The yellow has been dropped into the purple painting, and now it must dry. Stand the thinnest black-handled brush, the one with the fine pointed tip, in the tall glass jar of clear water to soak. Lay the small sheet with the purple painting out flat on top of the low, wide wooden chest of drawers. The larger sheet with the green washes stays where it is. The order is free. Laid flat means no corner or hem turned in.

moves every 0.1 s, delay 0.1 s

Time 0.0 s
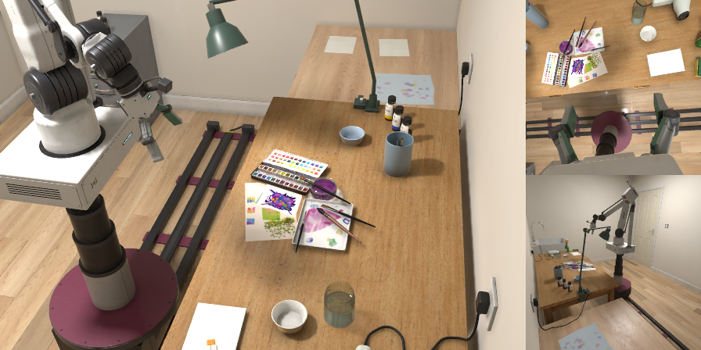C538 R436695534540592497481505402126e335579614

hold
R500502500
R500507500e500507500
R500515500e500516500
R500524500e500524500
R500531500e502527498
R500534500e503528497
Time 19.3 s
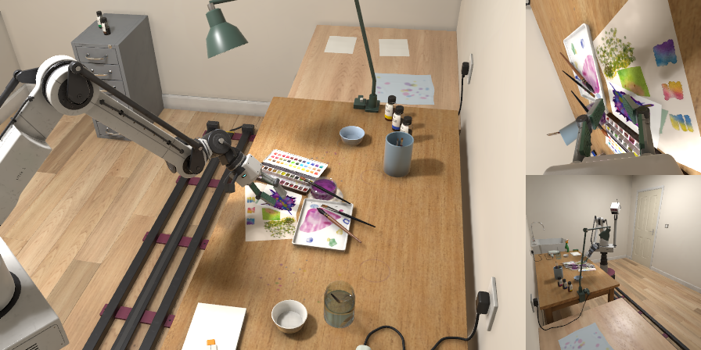C538 R499778574568571483431571517036e386652531

hold
R500501500
R500503500
R500506500
R500507500
R500508500
R500508500
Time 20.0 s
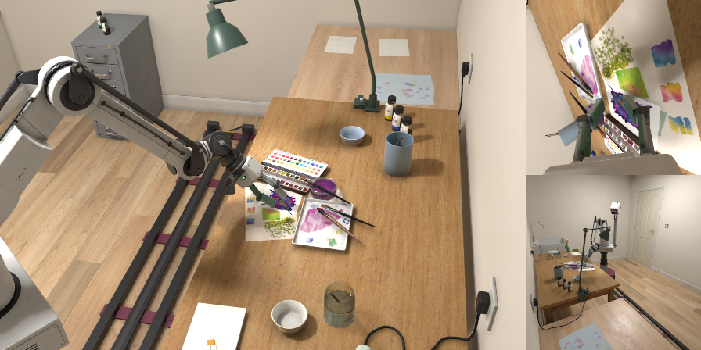C538 R499779574568571483431570517036e386653531

R500508500
R500508500
R500506500
R501499500
hold
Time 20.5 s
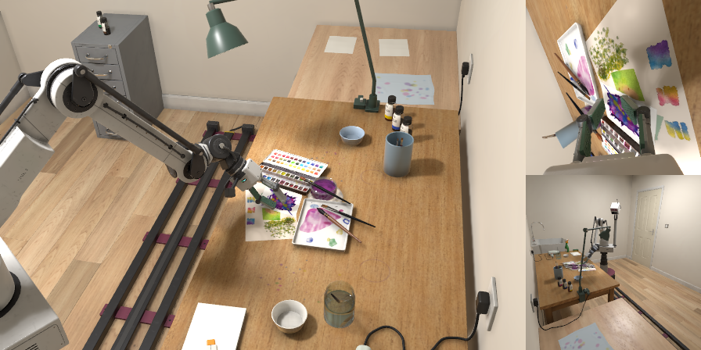C538 R499782574568571483431570517034e387655532

hold
hold
hold
hold
R499501500
R497501501
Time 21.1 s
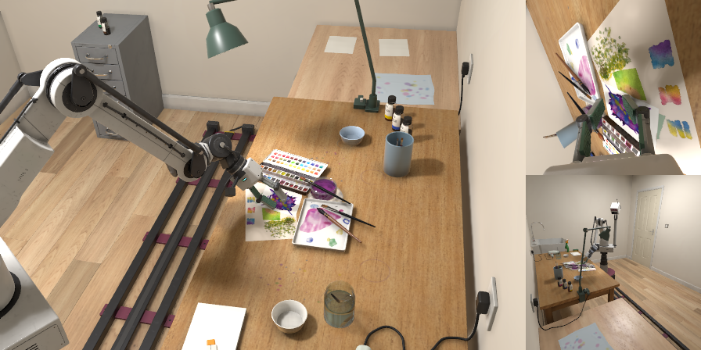C538 R499781574568571483431570517036e387655532

R493501503
R489500506
R484500508
R480501510
R477501511
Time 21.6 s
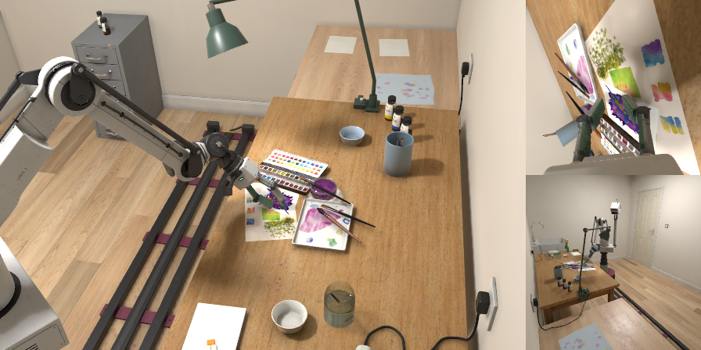C538 R496781575568571483431571517036e386654532

R476501512
R476500512
R475500512
R475500512
R475501512500500500500
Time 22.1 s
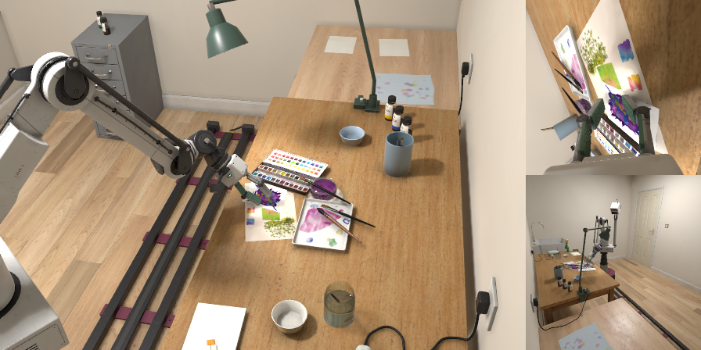C538 R487781580569571483431571517036e381652535

R475501512
R476501512
R476501512
R475500512
R476500511
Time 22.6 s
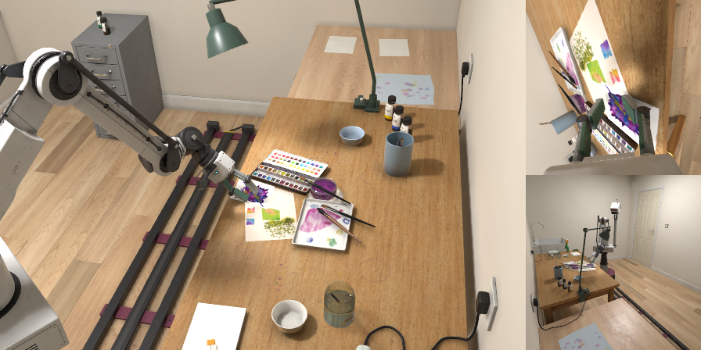C538 R477781585569571483432571517035e377650538

R478500511
R482501509
R486501507
R491501504
R495501502
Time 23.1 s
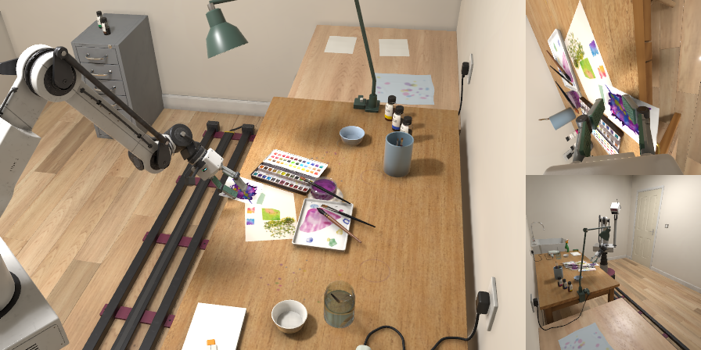C538 R468781589569571483431571517036e373649541

hold
hold
hold
hold
R500498500
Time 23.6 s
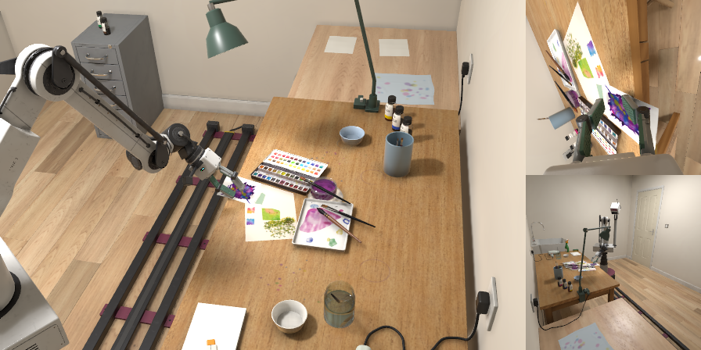C538 R467781589569571483431571517035e372649541

R498496501
R491494505499500498500
R482493509499500496500
R472494514498500493500
R466495517498500491500
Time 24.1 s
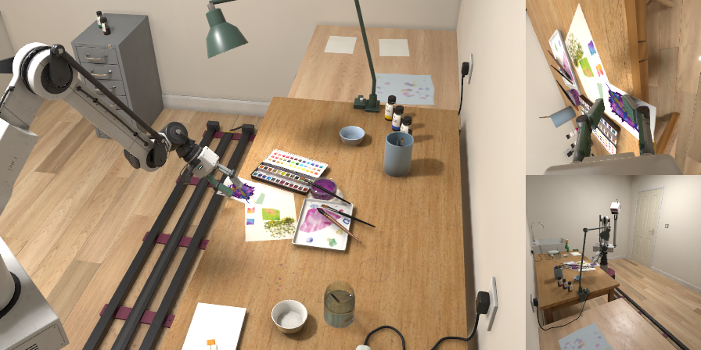C538 R465780591570570483432572517036e371648541

R463497518498500490500
R464499517497500490500
R471506514497500489500
R480513509497500488500
R491518505497500488500
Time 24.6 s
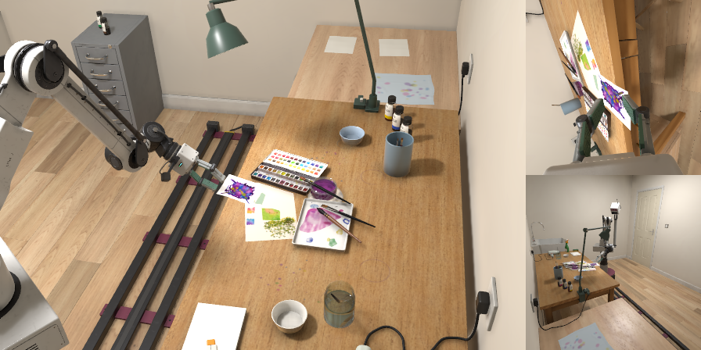C538 R451779597578559481442581514036e363650549

R500519501497500489500
R508515499498500492500
R514509497
R515504496
R513501496
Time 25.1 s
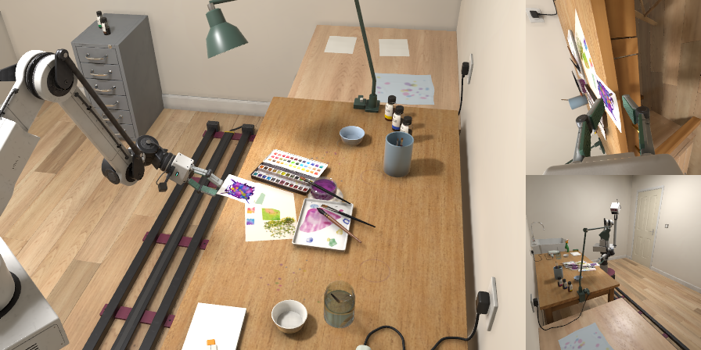C538 R451785598585548479454588511036e365660556

R508500498
hold
hold
R501500500500500500464
hold
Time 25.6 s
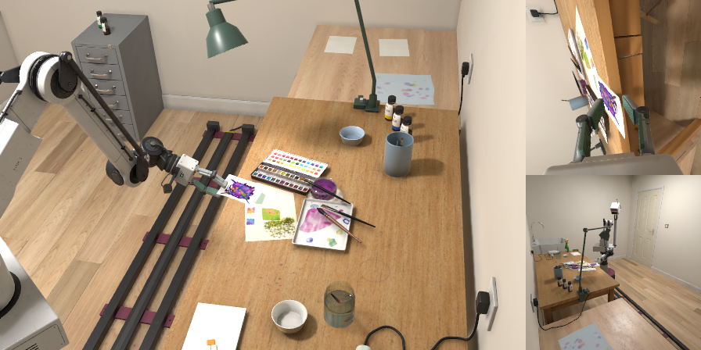C538 R454785597586547479454588511036e366660556

hold
hold
hold
hold
hold
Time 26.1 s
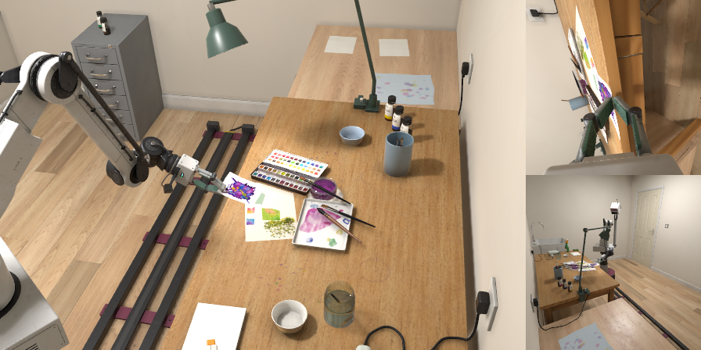C538 R455785597586547479454588511002e367660556

hold
hold
hold
hold
hold
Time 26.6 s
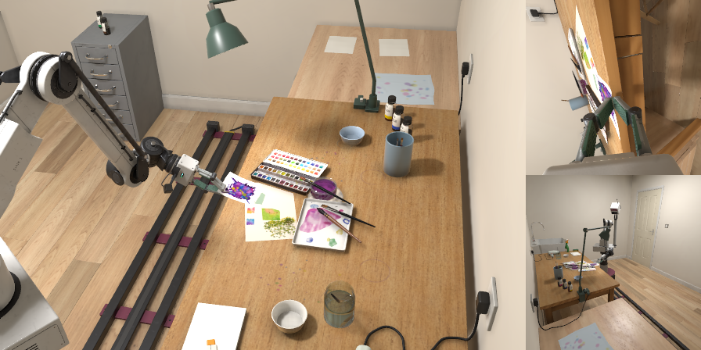C538 R455785597586547479454588511002e367660556

hold
R500497500
R500494500
R500486500
R500479500
